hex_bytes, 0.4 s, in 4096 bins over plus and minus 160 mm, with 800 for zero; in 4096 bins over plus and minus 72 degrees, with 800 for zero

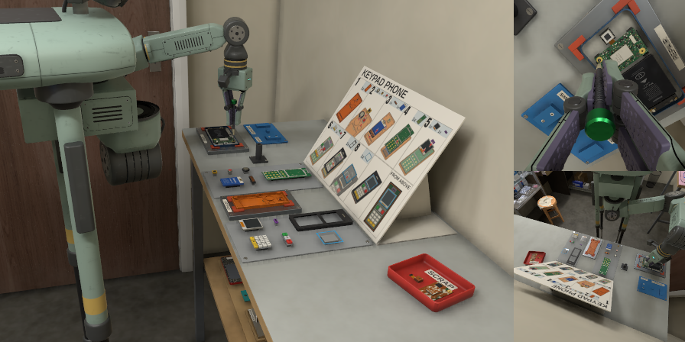R -48 486 1400, 0 100 0, -92 0 40, 6. Base. Camera 1420, 1 42 91, 100 -3 0

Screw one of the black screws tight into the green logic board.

7FB7E27DA7FF7F9A39FEF800800800
